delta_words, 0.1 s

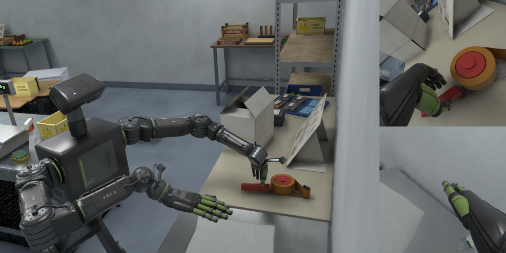R -36 742 896, 31 95 -7, 92 -32 -22, 29, tips 56 104 74, 27 143 97, 5 153 102, -17 145 98, -40 123 85. L 250 982 1435, -1 100 0, -24 0 -97, 35, tips 15 -23 124, 21 -73 125, 4 -72 125, -12 -73 122, -28 -75 109. Base. Camera 1845, -4 42 90, 100 9 0

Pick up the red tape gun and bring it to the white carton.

R right 0 open 1t500500500i499501500m500500500r500500500l500500500 L right 2 down 22 near 1 tipaway 0 open 1t500501500i500501500m500500501r500500500l500500500 B500500500
